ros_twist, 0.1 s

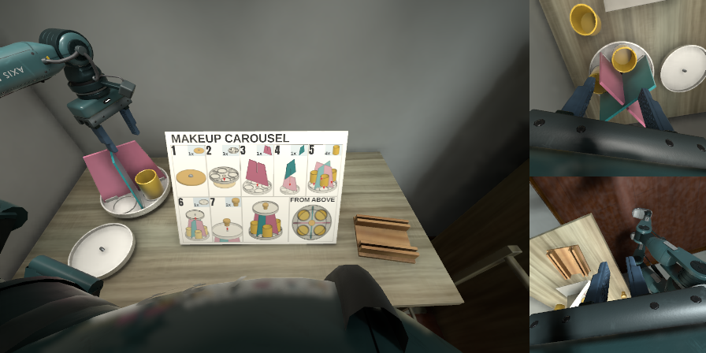R 317 -377 241, -7 25 -97, -97 -25 0, 25. L 421 512 220, 0 -6 -100, -100 6 0, 64. Base. Head 19 48. Camera 104 26 585, 63 22 -74, 33 -95 0

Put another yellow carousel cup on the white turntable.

right_twist: {linear: {x: 0.000, y: 0.000, z: 0.000}, angular: {x: 0.00, y: 0.00, z: 0.00}}
right_gripper: {position: 0.025}
left_twist: {linear: {x: 0.123, y: -0.150, z: -0.086}, angular: {x: -0.16, y: -0.02, z: 0.69}}
left_gripper: {position: 0.074}
cmd_vel: {linear: {x: 0.000, y: 0.000}, angular: {z: 0.00}}
head: {pan: 0.00, tilt: 0.00}
